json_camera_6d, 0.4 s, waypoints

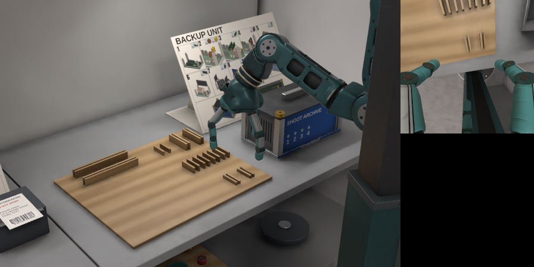R 101 22 1404, 4 90 44, 100 -3 -3, 119, tips 0 -68 153, 59 34 153, -59 34 153. Base. Camera 816, -1 -89 -46
{"arm": {"position": [0.101, 0.022, 1.404], "rotation": [0.016, -0.438, 0.899, 0.999, -0.032, -0.033], "gripper": 0.119, "thumb": [0.000, -0.068, 0.153], "index": [0.059, 0.034, 0.153], "middle": [-0.059, 0.034, 0.153]}, "base": [0.000, 0.000, 0.000]}

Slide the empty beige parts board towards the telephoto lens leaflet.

{"arm": {"position": [0.056, 0.137, 1.343], "rotation": [-0.140, -0.417, 0.898, 0.990, -0.090, 0.112], "gripper": 0.120, "thumb": [0.000, -0.068, 0.153], "index": [0.059, 0.034, 0.153], "middle": [-0.060, 0.034, 0.153]}, "base": [0.000, 0.000, 0.000]}
